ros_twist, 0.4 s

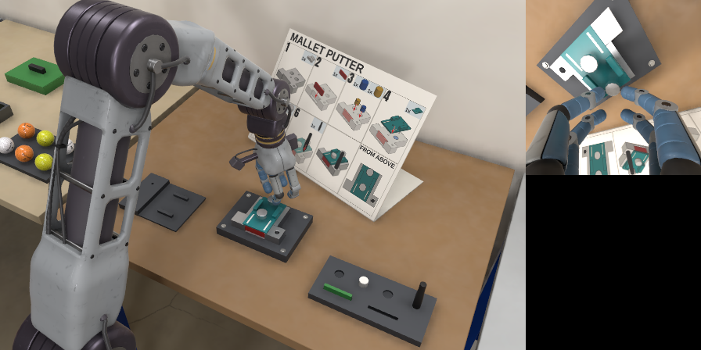R 825 -59 78, 12 -8 -99, 60 80 1, 21, tips 19 -19 147, 18 19 147, -18 18 146, -18 -18 146. Base. Camera 108 -421 842, 65 36 -67, 48 -88 -1

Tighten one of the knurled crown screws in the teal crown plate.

twist: {linear: {x: 0.006, y: 0.030, z: -0.001}, angular: {x: -0.02, y: 0.00, z: 1.92}}
gripper: {position: 0.021}
thumb: {thumb_x: 0.000, thumb_y: 0.000, thumb_z: 0.000}
index: {index_x: 0.000, index_y: 0.000, index_z: 0.000}
middle: {middle_x: 0.000, middle_y: 0.000, middle_z: 0.000}
ring: {ring_x: 0.000, ring_y: 0.000, ring_z: 0.000}
cmd_vel: {linear: {x: 0.000, y: 0.000}, angular: {z: 0.000}}
